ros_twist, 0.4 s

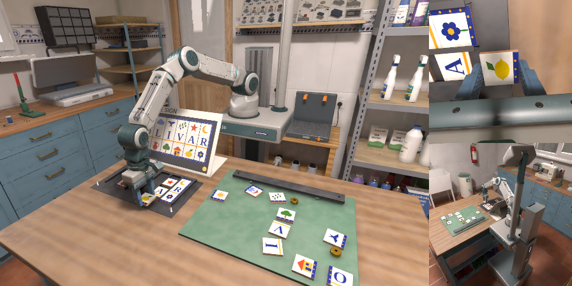R 708 -95 35, 0 0 -100, 100 2 0, 49. Base. Camera 1148 423 531, -79 -44 -43, -47 88 -3

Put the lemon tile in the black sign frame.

twist: {linear: {x: 0.001, y: 0.000, z: -0.044}, angular: {x: 0.00, y: 0.00, z: 0.00}}
gripper: {position: 0.039}
cmd_vel: {linear: {x: 0.000, y: 0.000}, angular: {z: 0.000}}
